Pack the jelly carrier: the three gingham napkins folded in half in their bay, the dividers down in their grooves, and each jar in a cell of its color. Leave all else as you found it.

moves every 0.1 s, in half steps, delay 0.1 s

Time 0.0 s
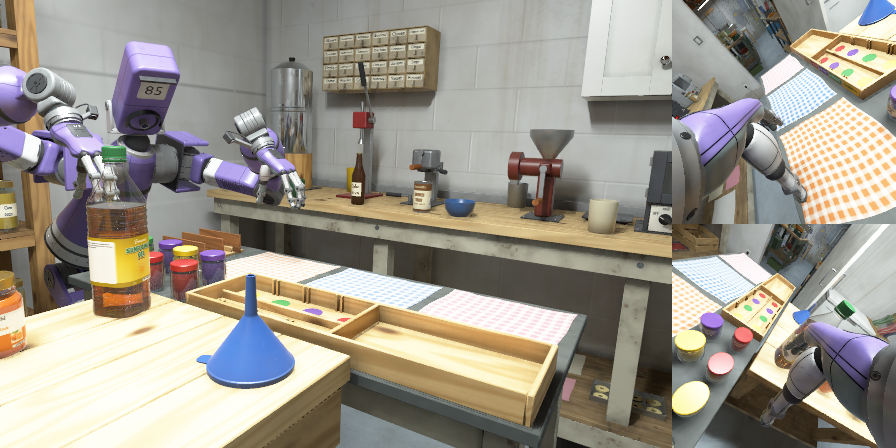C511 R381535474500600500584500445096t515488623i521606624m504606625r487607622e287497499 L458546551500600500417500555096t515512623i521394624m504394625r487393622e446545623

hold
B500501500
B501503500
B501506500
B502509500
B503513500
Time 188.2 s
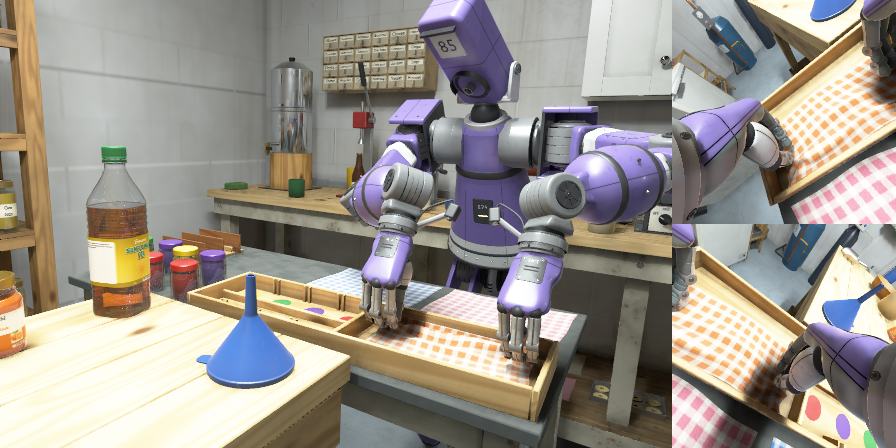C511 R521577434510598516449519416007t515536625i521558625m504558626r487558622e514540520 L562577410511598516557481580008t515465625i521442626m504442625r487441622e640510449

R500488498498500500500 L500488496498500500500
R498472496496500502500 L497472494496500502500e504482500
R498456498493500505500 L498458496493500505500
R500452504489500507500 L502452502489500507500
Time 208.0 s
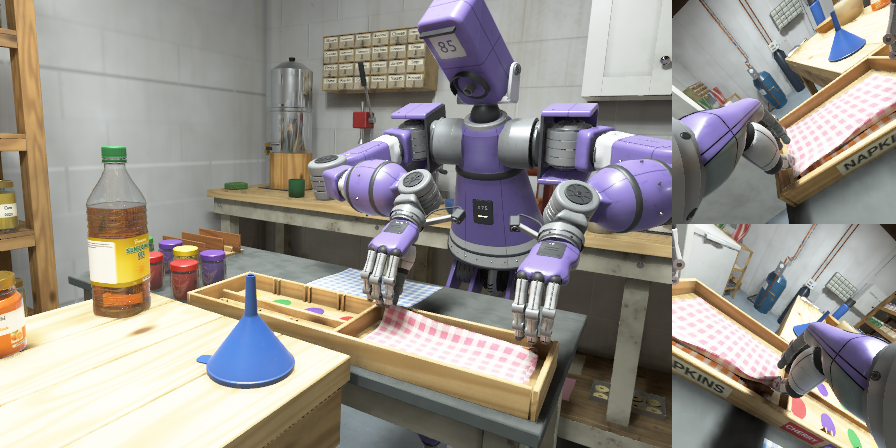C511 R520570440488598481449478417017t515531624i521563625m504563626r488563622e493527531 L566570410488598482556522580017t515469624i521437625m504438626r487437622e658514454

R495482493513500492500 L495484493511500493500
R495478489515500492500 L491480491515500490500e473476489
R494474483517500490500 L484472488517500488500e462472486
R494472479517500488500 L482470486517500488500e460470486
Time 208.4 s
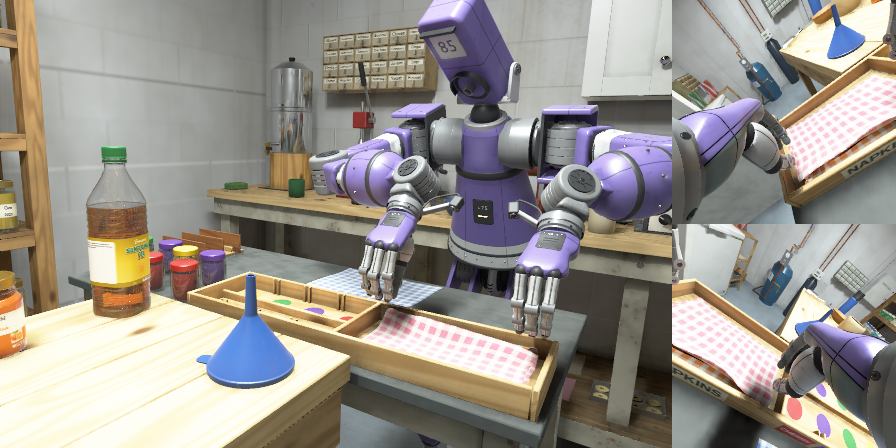C511 R519566438494599490448489415017t515531624i521563625m504563626r488563622e494523528 L565566408494599491557511581017t515469624i521437625m504437626r487437622e653509452

R496476480515500490500 L483474488513500490500e467480490
R498480484509500495500 L487480491509500493500
R501488492504500498500 L494490497
hold
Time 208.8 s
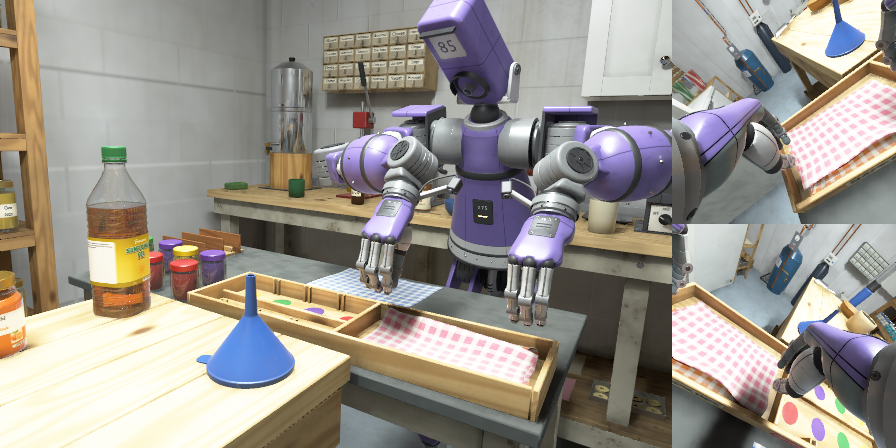C511 R519561435500600500448500415017t515531624i521563625m504563626r488563622e497519524 L562561407500600500558500582017t515469624i521437625m504437626r487437622e648506450

R498500500500500500500
hold
hold
R502512496502500498500 L498512498504500498500
R501524494506500495500 L496526496506500495500
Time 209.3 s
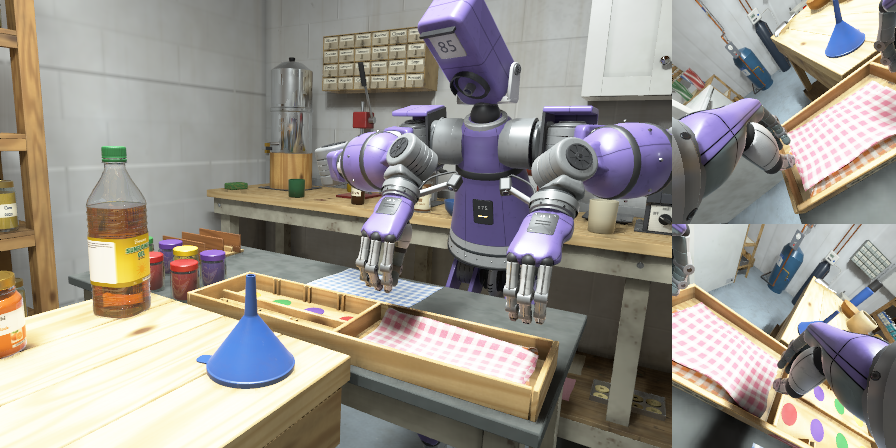C511 R518561435500600500448500415017t515531624i521563625m504563626r488563622e497520523 L562561406500600500558500582017t515469624i521437625m504437626r487437622e647507450

R501538490509500495500 L492538497507500493500
R501544490511500495500 L491544495509500493500
R501544490511500493500e520508486 L492544497511500493500
R499538492511500493500 L493540495511500493500
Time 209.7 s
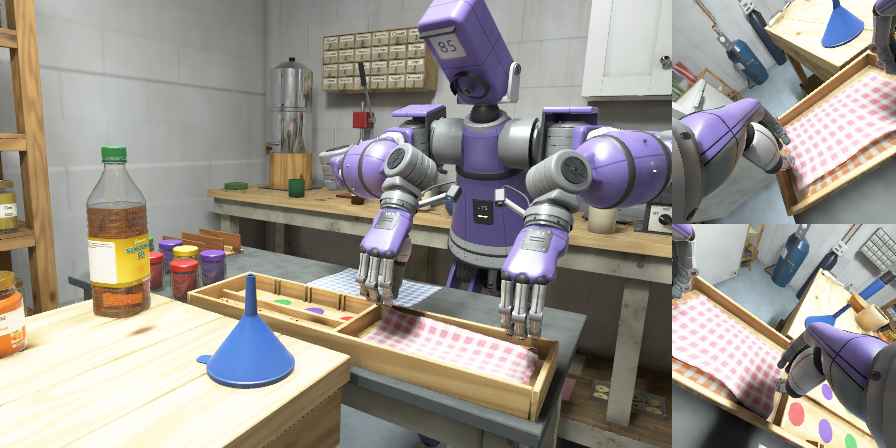C511 R519569433504600507448508415017t515531624i521563625m504563626r488563622e501522521 L560569406505600506558492581017t515469624i521437625m504437626r487437622e642509449

R499532494509500493500 L494534497509500493500
R500530496509500495500 L496530498507500493500
R500522498506500497500 L500522498506500495500
R500520500504500498500 L500520500
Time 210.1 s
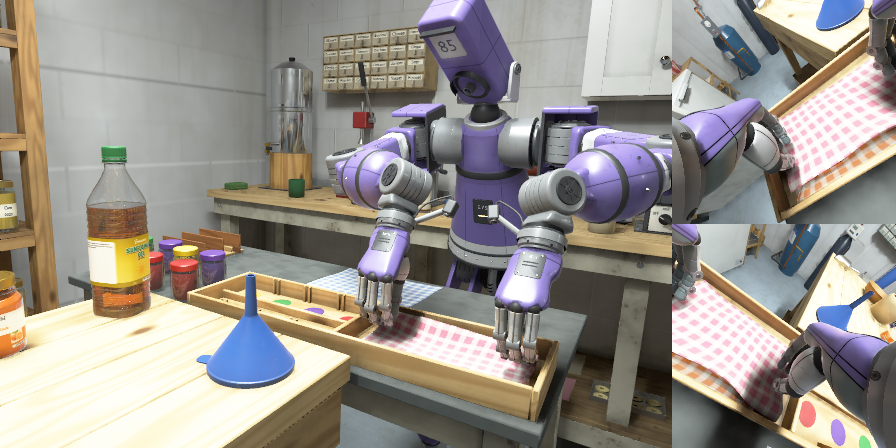C511 R519576432508599514449516416017t515531624i521563625m504563626r488563622e505524519 L559576406509599513557484581017t515469624i521437625m504437626r487437622e637512449

R500516500502500498500 L500516498502500498500
R500514498502500498500 L500512500502500498500
L500508500
R500504500502500500500 L500504500502500500500
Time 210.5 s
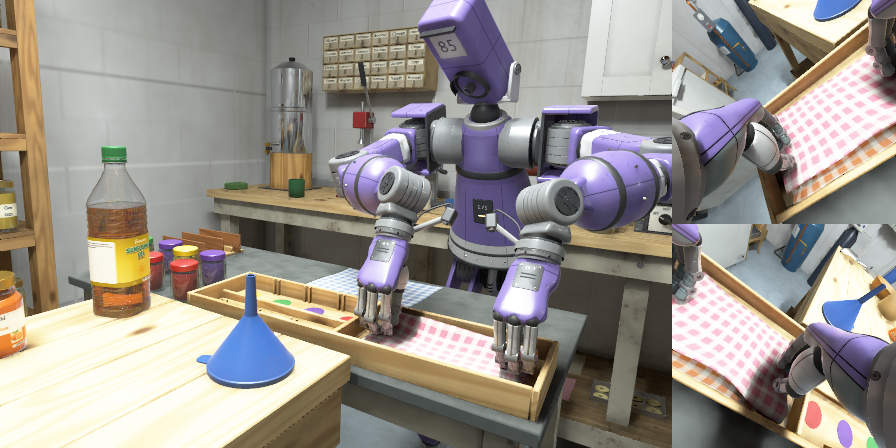C511 R519579432510598516449519416017t515531624i521563625m504563626r488563622e506525518 L560579406511598515557482580017t515469624i521437625m504437626r487437622e636513449

hold
hold
hold
R498502500 L500502500
hold
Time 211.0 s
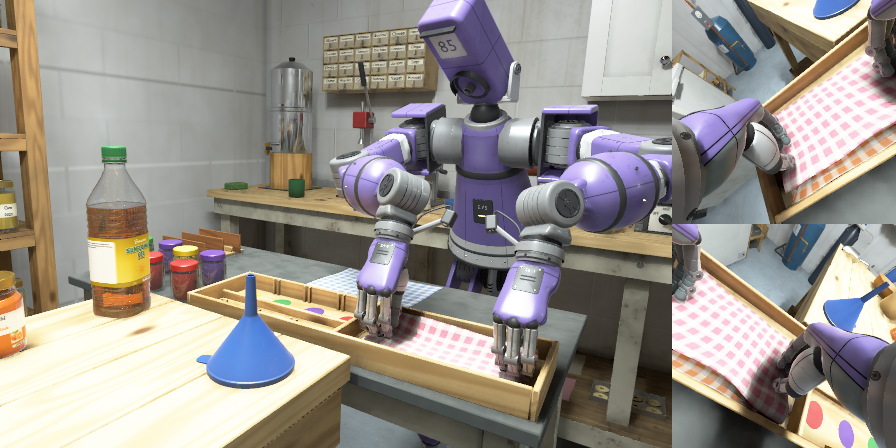C511 R519579432510598516449519416017t515531624i521563625m504563626r488563622e506525518 L559579406511598516557481580017t515469624i521437625m504438626r487437622e636513449

R500504500 L500504500
hold
R500504500
hold
R500502500 Li500500501
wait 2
R498502498i500500501 L498502498i501500500
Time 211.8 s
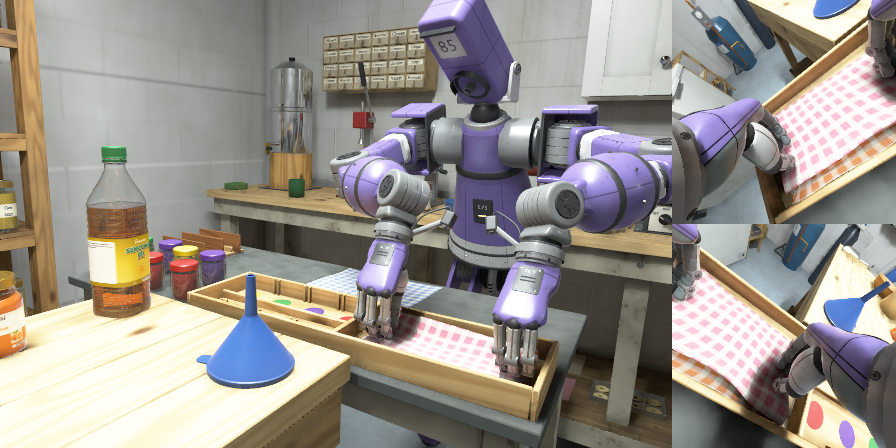C511 R519580432510598516449519416017t515531624i521563625m504562625r488563622e506525518 L559579405511598515557481580016t515469624i521438626m504438625r487437622e636513449

R497502494m499500500 L497504494m501499500
R495502493 L495504493i501499500
R493502489 L493502489
R490502487 L490502487i500497501
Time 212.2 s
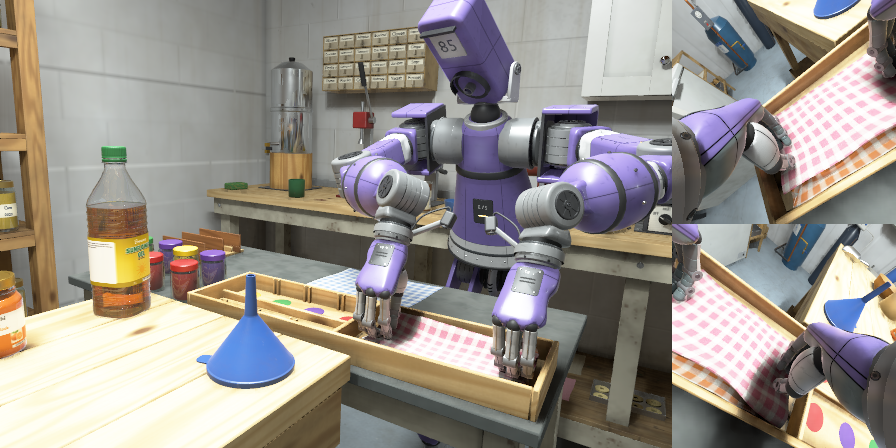C511 R518580431510598516449519416015t515531624i521560625m503562625r488563622e507525517 L559579404511598516557481580015t515469624i522440625m505438625r487437622e634514449

R490502487i501503500 L490502487m500498501
R493502491m500502501 L493502491i500496501m499498501
R495500494i501504501 L497502492i500496501
R498500496i500504501m501502501 Li500496501m499498501
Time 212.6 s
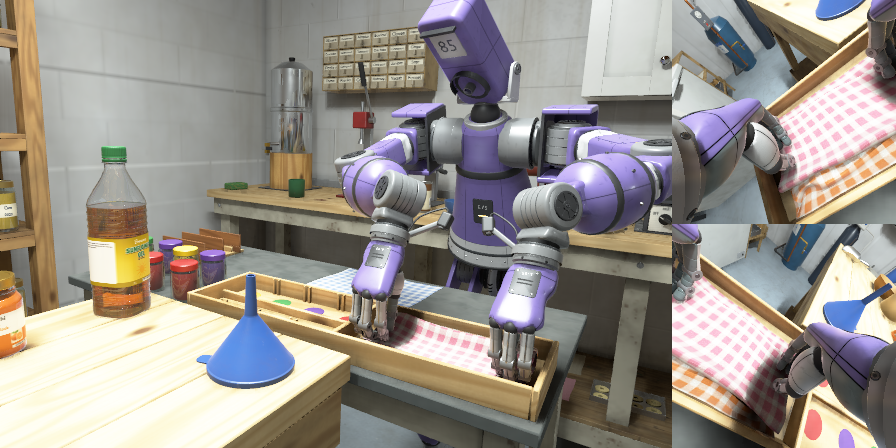C511 R517580429510598516449519416016t515531624i521561625m504562625r488563622e509524516 L557579402511598516557481580016t515469624i521439625m504438625r487437622e632514448

Ri500504501 Li500496501
R500502498
hold
Lm500498500
Li500496500
R498502496m500502501 L500504496
R495502494 L497504494m500498501
